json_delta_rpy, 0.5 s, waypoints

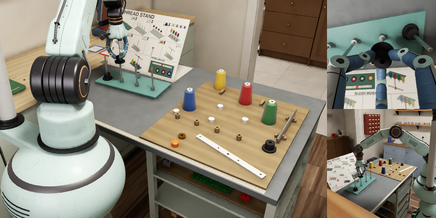R 539 308 149, 1 -1 -100, 56 83 0, 24, tips 0 -19 146, 19 10 146, -16 9 146. Base. Camera -457 -629 707, 69 49 -53, 57 -82 -2

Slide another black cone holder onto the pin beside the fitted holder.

{"arm": {"position": {"x": 0.2, "y": 0.0, "z": -7.1}, "grip": 0.06, "thumb": {"thumb_x": 0.0, "thumb_y": 11.8, "thumb_z": -4.7}, "index": {"index_x": -17.0, "index_y": -9.0, "index_z": -8.0}, "middle": {"middle_x": 16.5, "middle_y": -7.5, "middle_z": -8.0}}}
